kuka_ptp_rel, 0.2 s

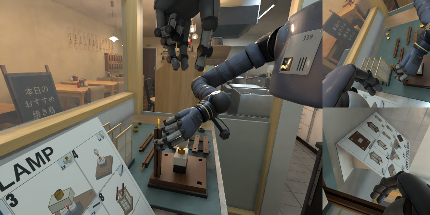R joints 55 22 -93 115 -12 -65 10, 500 60 164, 86 -14 -48, 18 98 3, 36, tips 15 21 125, 24 72 125, 6 72 126, -10 41 62, -22 40 56. L joints 62 60 -32 116 98 -90 -9, 451 230 387, 0 0 -100, -50 87 0, 37, tips 15 -20 124, 24 -72 126, 6 -73 125, -10 -40 67, -22 -39 60. Torso joints 765. Base. Camera 482 520 380, 4 -97 -24, -100 -5 2

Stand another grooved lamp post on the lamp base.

R: GRIP(36.7)
R: SET_ring({ring_x 0.0, ring_y -0.7, ring_z 2.1})
R: SET_little({little_x 0.2, little_y -1.4, little_z 0.5})
L: GRIP(26.8)
L: SET_thumb({thumb_x 0.1, thumb_y -7.7, thumb_z -1.0})
L: SET_index({index_x -0.9, index_y 5.1, index_z -1.0})
L: SET_middle({middle_x 0.0, middle_y 4.7, middle_z -1.0})
L: SET_ring({ring_x 0.0, ring_y -0.9, ring_z -2.0})
L: SET_little({little_x 0.7, little_y 0.0, little_z -1.8})
